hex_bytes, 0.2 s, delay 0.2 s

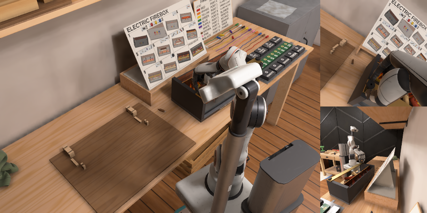R 205 1000 1191, -4 100 -1, -66 -2 75, 17, tips 21 41 177, 23 94 179, 9 64 99, -14 58 89, -31 57 80. Base. Camera 1199, 0 68 73, 100 0 0

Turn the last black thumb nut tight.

800800800800800800FC47D88507F581E7B97F5800800800800800800800800800800800800
